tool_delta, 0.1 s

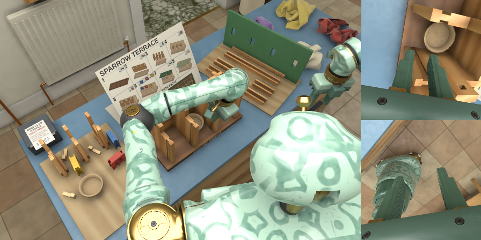R 457 741 564, 0 100 1, 99 0 13, 44. L 109 804 551, -20 97 13, -60 -23 76, 20. Base. Camera 1005, 0 83 55, 100 0 0

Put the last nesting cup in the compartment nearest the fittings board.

R500500500500500500500 L500500498500500500500 B500500500
